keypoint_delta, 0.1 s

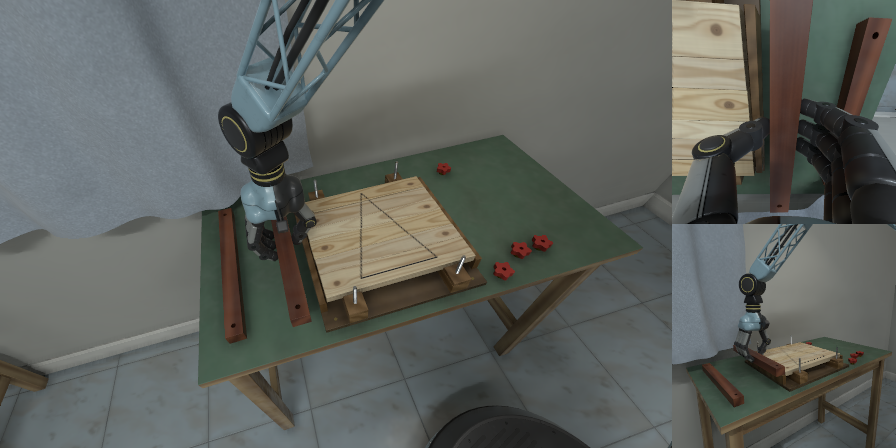R -143 508 418, -4 100 0, -96 -4 -27, 31, tips 0 -28 175, 30 26 178, 0 26 177, -30 26 178. Base. Camera 1385, -4 74 67, 100 5 0

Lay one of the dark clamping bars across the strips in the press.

R549468517487500496516501504t500518494i500491497m500492497r500491497 B500500500
